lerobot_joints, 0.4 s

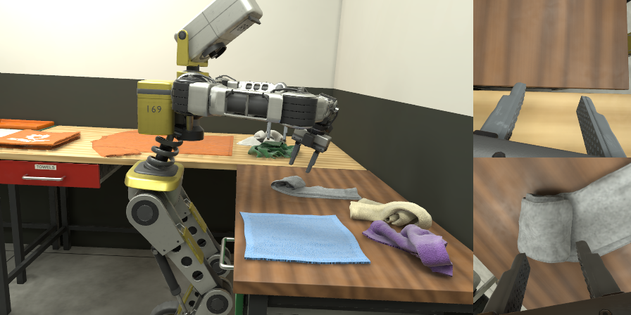R joints 88 29 -90 96 105 -87 6, 399 -64 890, -26 14 -96, 83 -47 -29, 50. L joints 85 79 -85 108 116 -82 -75, 368 291 918, -10 -46 -88, -98 22 0, 55. Torso joints 353. Base. Camera 135 -1266 1184, 5 97 -22, 100 -4 5
{"right_j1.pos": 87.7, "right_j2.pos": 29.2, "right_j3.pos": -90.2, "right_j4.pos": 95.6, "right_j5.pos": 104.9, "right_j6.pos": -87.3, "right_j7.pos": 5.6, "right_grip.pos": 45, "left_j1.pos": 84.8, "left_j2.pos": 78.6, "left_j3.pos": -85.0, "left_j4.pos": 108.0, "left_j5.pos": 116.0, "left_j6.pos": -82.4, "left_j7.pos": -75.3, "left_grip.pos": 50, "t1.pos": 353.5, "forward.pos": 0.0, "left.pos": 0.0, "turn_left.pos": 0.0}

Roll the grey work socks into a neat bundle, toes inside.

{"right_j1.pos": 90.6, "right_j2.pos": 28.2, "right_j3.pos": -92.2, "right_j4.pos": 103.9, "right_j5.pos": 97.9, "right_j6.pos": -86.0, "right_j7.pos": 15.1, "right_grip.pos": 45, "left_j1.pos": 84.8, "left_j2.pos": 78.6, "left_j3.pos": -84.9, "left_j4.pos": 108.0, "left_j5.pos": 115.9, "left_j6.pos": -82.4, "left_j7.pos": -75.3, "left_grip.pos": 50, "t1.pos": 353.6, "forward.pos": -0.1, "left.pos": 0.0, "turn_left.pos": 0.0}
